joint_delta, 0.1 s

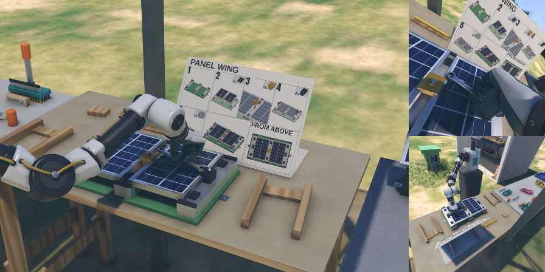R joints 34 44 72 46 -71 -3, 558 -543 79, 4 10 -99, 99 -15 2, 2, tips 18 34 107, 18 57 108, 7 45 62, -10 43 56, -22 41 51. Torso joints 340. Base. Camera -535 -1118 811, 80 37 -47, 43 -90 2

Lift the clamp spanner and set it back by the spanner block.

R478511518522529490498t500509495i502491495m500500500r500500500l500500500 B500500500
